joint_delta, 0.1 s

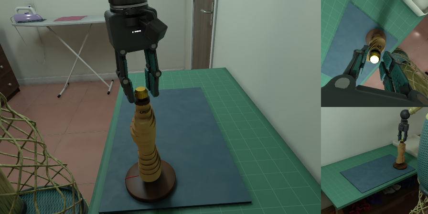R joints 129 44 33 120 103 52 -48, 636 -245 300, 2 3 -100, -96 -28 -3, 38. Torso joints 817. Camera 653 -638 498, 5 84 -54, 99 -9 -5

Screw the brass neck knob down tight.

R500500500500500500499462
